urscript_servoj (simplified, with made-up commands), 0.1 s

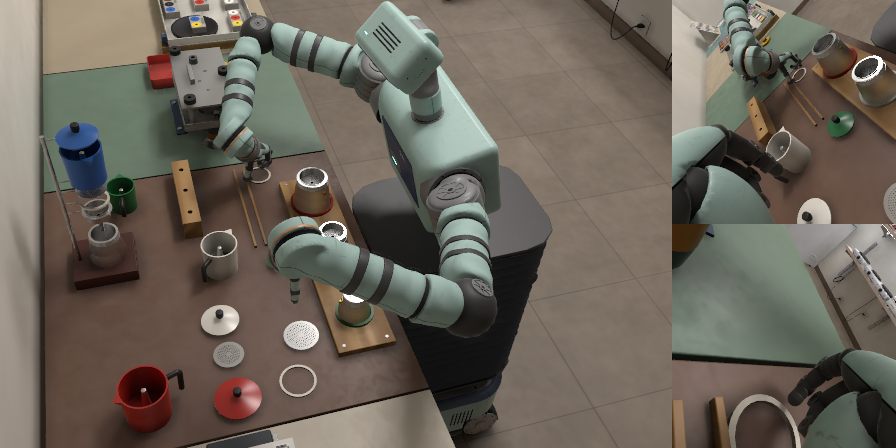R joints 104 62 -96 113 -113 125 -15, 408 -231 10, 0 0 -100, -77 -64 0, 37, tips 13 6 95, 12 73 96, 6 37 62. L joints 88 94 -46 91 -82 113 89, 472 327 256, 0 0 -100, -8 100 0, 52, tips 13 5 104, 12 -84 105, 5 -37 62. Torso joints 147. Base. Camera 655 1101 1177, -23 -67 -70, -96 28 4
right: servoj([1.8118, 1.0900, -1.6774, 1.9744, -1.9709, 2.1869, -0.2563])
right: rq_move(139)
right: set_thumb([0.013, 0.006, 0.095])
right: set_index([0.012, 0.073, 0.096])
right: set_middle([0.006, 0.037, 0.062])
left: servoj([1.5392, 1.6386, -0.7945, 1.5936, -1.4244, 1.9714, 1.5514])
left: rq_move(89)
left: set_thumb([0.013, 0.005, 0.104])
left: set_index([0.012, -0.084, 0.105])
left: set_middle([0.005, -0.037, 0.062])
set_torso([0.147])
set_base([0.000, 0.000, 0.0000])

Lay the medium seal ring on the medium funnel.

right: servoj([1.8068, 1.0878, -1.6782, 1.9712, -1.9731, 2.1824, -0.2551])
right: rq_move(140)
right: set_thumb([0.012, 0.006, 0.094])
right: set_index([0.013, 0.074, 0.095])
left: servoj([1.5394, 1.6377, -0.7949, 1.5927, -1.4252, 1.9717, 1.5512])
left: rq_move(90)
left: set_thumb([0.012, 0.005, 0.104])
left: set_index([0.013, -0.084, 0.105])
set_base([0.000, 0.000, -0.0001])
